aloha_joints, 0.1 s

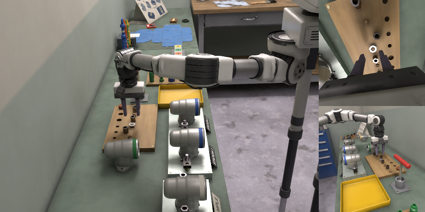R joints -39 103 99 92 77 80 -141, 786 -67 85, 0 -1 -100, 100 0 0, 39. Torso joints 624. Base. Camera 600 1145 746, 6 -88 -46, -100 -4 -5
[-0.674, 1.796, 1.728, 1.607, 1.340, 1.403, -2.462, 0.36, 0.624, 0.000, 0.000, 0.000]

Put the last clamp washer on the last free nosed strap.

[-0.666, 1.777, 1.750, 1.603, 1.365, 1.379, -2.465, 0.36, 0.624, 0.000, 0.000, 0.000]
